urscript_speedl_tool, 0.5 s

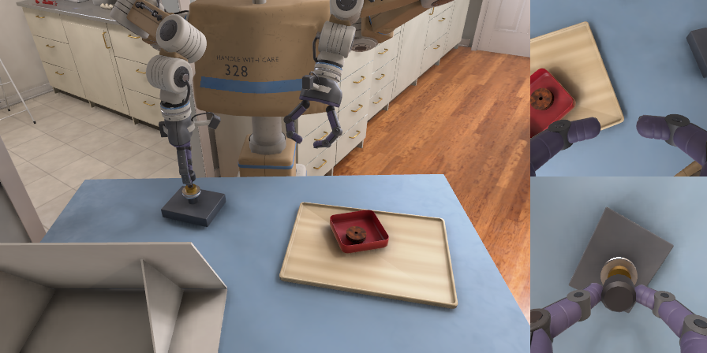R -199 504 761, 0 100 0, 10 0 -100, 24, tips 0 -21 146, 0 20 147. L 69 447 765, -30 83 -47, -84 0 54, 28, tips 0 22 130, 0 -22 130. Base. Camera 609, -3 56 83, 100 5 0

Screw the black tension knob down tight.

speedl(in_tool([0.001, -0.002, -0.001, 0.00, -0.01, -1.38]), a=5) # right
rq_move(177) # right
set_thumb([0.000, -0.018, 0.002]) # right
set_index([0.000, 0.021, 0.003]) # right
speedl(in_tool([0.000, 0.000, -0.001, 0.00, 0.00, 0.00]), a=5) # left
rq_move(198) # left
set_thumb([0.000, 0.000, 0.000]) # left
set_index([0.000, 0.000, 0.000]) # left
set_base([0.000, 0.000, 0.000])
